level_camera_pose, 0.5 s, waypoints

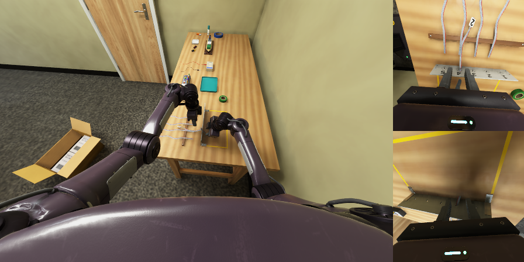R 72 674 445, -28 90 33, -13 31 -94, 35. L -9 609 467, 9 100 -1, 11 0 99, 30. Camera 729, 0 84 55, 100 0 0
R518668361472590533487531406035 L498652367509600499511500599030

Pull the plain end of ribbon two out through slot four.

R514677365484596525479521404023
